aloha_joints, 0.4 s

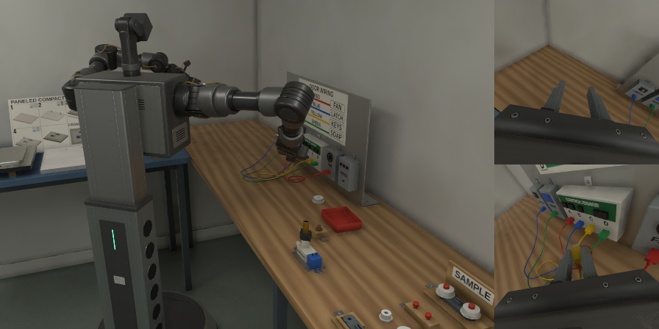R joints 65 114 -116 131 19 -12 -98, 350 -540 959, 86 5 -51, -2 -99 -14, 17. L joints 106 21 -104 98 -36 -31 -50, 700 15 1140, 77 -42 -47, -48 -88 0, 42. Torso joints 742. Base. Camera -1353 -914 1568, 89 31 -35, 32 -95 -2
[1.856, 0.363, -1.807, 1.708, -0.636, -0.544, -0.870, 0.38, 1.129, 1.983, -2.033, 2.286, 0.327, -0.215, -1.719, 0.15, 0.742, 0.000, 0.000, 0.000]

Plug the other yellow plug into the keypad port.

[1.856, 0.362, -1.807, 1.708, -0.636, -0.546, -0.870, 0.38, 1.115, 2.062, -2.039, 2.302, 0.337, -0.429, -1.591, 0.00, 0.742, 0.000, 0.000, 0.000]
